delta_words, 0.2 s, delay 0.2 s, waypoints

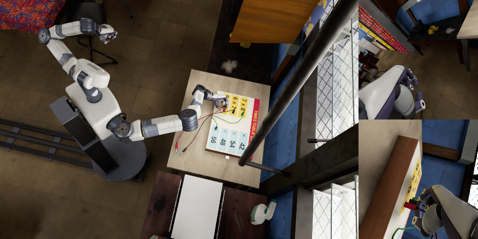R 350 1600 769, 54 46 -71, 80 -1 60, 0, tips 18 37 106, 21 54 108, 7 45 63, -10 43 56, -22 42 51. L -389 1390 1135, 0 100 0, -71 0 -70, 7, tips 17 -31 106, 18 -63 108, 6 -43 74, -10 -41 66, -22 -39 60. Base. Camera 1682, 3 92 40, 100 -3 0

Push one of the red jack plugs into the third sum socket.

R left 1 down 3 away 1 tipnear 1t500507496i500492496m500500500r500500501l501499501 L right 4 down 1 away 1 tipaway 0 open 1t500500500i500500500m500500499l500500500 B500500500
